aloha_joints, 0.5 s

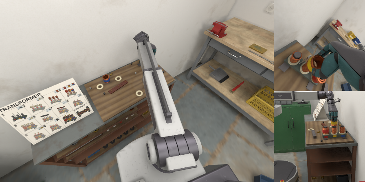R joints 10 91 217 -33 -73 65, 789 -219 182, 0 0 -100, 35 -94 0, 50, tips 15 14 122, 20 78 123, 4 80 123, -12 72 120, -27 73 108. Torso joints 689. Base. Camera 23 148 837, 54 -18 -82, -32 -95 0
[0.171, 1.590, 0.217, -0.579, -1.280, 1.128, 0.53, 0.015, 0.014, 0.122, 0.020, 0.078, 0.123, 0.004, 0.080, 0.123, -0.012, 0.072, 0.120, -0.027, 0.073, 0.108, 0.689, 0.000, 0.000, 0.000]

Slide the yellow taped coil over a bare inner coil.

[0.172, 1.564, 0.217, -0.584, -1.259, 1.142, 0.37, 0.015, 0.032, 0.118, 0.020, 0.065, 0.121, 0.004, 0.072, 0.122, -0.012, 0.071, 0.119, -0.027, 0.073, 0.108, 0.689, 0.000, 0.000, 0.000]
